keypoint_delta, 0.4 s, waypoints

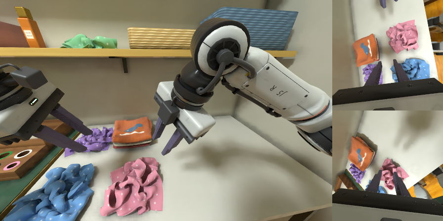R -13 219 250, -31 90 30, 54 43 -72, 42. L -242 215 258, 22 89 40, 13 37 -92, 42. Base. Head 0 25. Camera 1180, 0 42 91, 100 0 0

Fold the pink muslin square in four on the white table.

R496512473483506468512499517 L500500500 B500500500
